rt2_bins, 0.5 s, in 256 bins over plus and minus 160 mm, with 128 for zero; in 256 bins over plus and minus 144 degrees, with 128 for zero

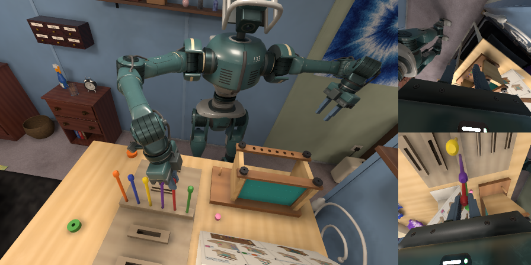R 581 -303 238, 7 25 -96, -97 25 0, 17. L 334 324 294, 2 -20 -98, 99 11 -1, 39. Base. Camera 869 -304 719, -71 15 -69, 12 99 9

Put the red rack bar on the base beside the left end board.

0 119 133 155 127 127 154 254 128 128 128 128 128 128 164 128 128 128
